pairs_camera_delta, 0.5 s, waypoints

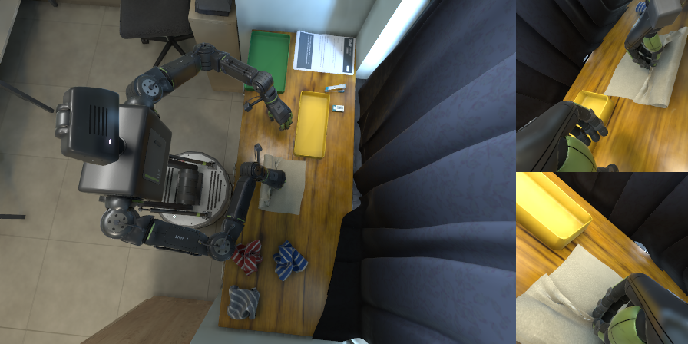R 77 29 1159, 0 20 98, 99 10 -2, 0, tips 15 43 122, 21 57 125, 4 56 124, -13 52 122, -28 55 110. L 83 -213 1131, 0 19 98, -72 -68 14, 39, tips 15 -20 124, 21 -74 125, 4 -74 125, -13 -75 122, -27 -77 109. Base. Camera 1922, 0 -20 -98

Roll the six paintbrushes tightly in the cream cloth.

R: position x=+3 y=+0 z=+2 thumb thumb_x=+1 thumb_y=+5 thumb_z=-1 index index_x=+0 index_y=-6 index_z=-2 middle middle_x=+0 middle_y=-1 middle_z=-1 ring ring_x=+0 ring_y=+0 ring_z=+0 little little_x=+0 little_y=+0 little_z=+0 | L: rotation rx=+0.1 ry=+0.0 rz=+0.0 grip=+1 thumb thumb_x=+0 thumb_y=+0 thumb_z=+0 index index_x=+0 index_y=+1 index_z=+0 middle middle_x=+0 middle_y=+1 middle_z=+0 ring ring_x=+0 ring_y=+1 ring_z=+0 little little_x=+0 little_y=+0 little_z=+0 | base forward=+0 left=+0 turn_left=+0.0
